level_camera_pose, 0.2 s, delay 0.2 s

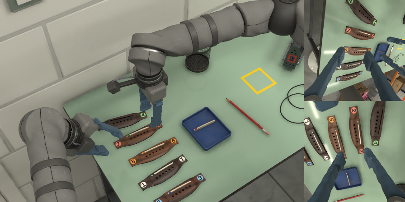R -22 897 623, 0 100 0, -46 0 89, 45. L -130 896 534, 45 82 35, 65 -57 50, 45. Camera 1007, -2 80 60, 100 2 0
R495724406500600500454500589045 L467724384545582535565443550045

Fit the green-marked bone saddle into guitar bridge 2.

done
